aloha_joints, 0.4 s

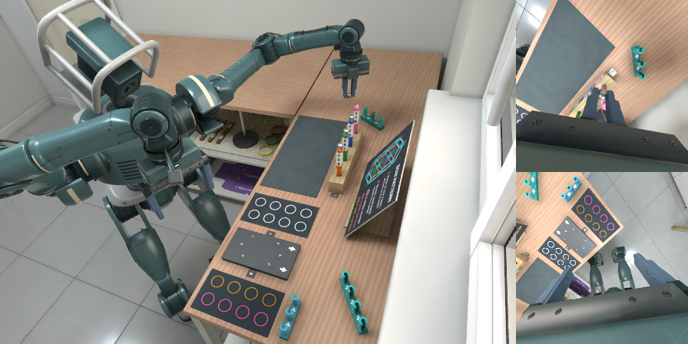R joints 133 13 -101 78 -49 98 -115, 416 -17 1100, 0 0 -100, 0 -100 0, 110. L joints 74 108 -60 82 93 -105 123, 231 665 948, 0 0 -100, 54 84 0, 15. Torso joints 270. Base. Camera 955 -133 1638, -63 35 -69, 59 80 -13
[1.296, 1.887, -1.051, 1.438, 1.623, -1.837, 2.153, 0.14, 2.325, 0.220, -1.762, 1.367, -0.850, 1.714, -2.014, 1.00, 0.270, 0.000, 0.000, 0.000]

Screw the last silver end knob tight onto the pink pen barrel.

[1.270, 1.789, -0.975, 1.384, 1.580, -1.883, 2.484, 0.00, 2.325, 0.220, -1.762, 1.367, -0.850, 1.714, -2.014, 1.00, 0.270, 0.000, 0.000, 0.000]
